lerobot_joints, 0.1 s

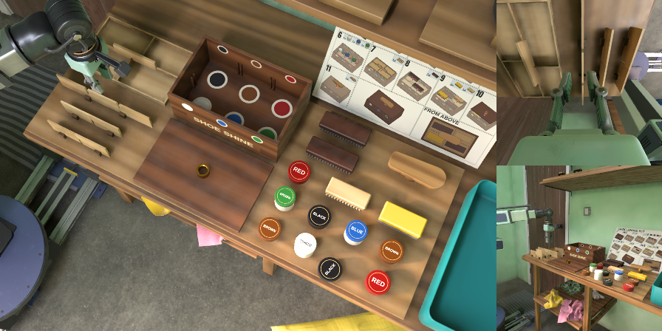R joints -55 98 103 31 0 -98 54, 384 484 137, 0 0 -100, 2 -100 0, 26. Torso joints 588. Base. Camera 986 93 1236, -19 31 -93, 88 47 -2
{"j1.pos": -55.4, "j2.pos": 98.3, "j3.pos": 102.6, "j4.pos": 30.8, "j5.pos": 0.0, "j6.pos": -98.2, "j7.pos": 54.0, "grip.pos": 28, "t1.pos": 588.3, "forward.pos": 0.0, "left.pos": 0.0, "turn_left.pos": 0.0}

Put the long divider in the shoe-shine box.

{"j1.pos": -55.5, "j2.pos": 97.9, "j3.pos": 100.6, "j4.pos": 28.9, "j5.pos": 0.1, "j6.pos": -97.7, "j7.pos": 54.1, "grip.pos": 28, "t1.pos": 588.2, "forward.pos": 0.0, "left.pos": 0.0, "turn_left.pos": 0.0}
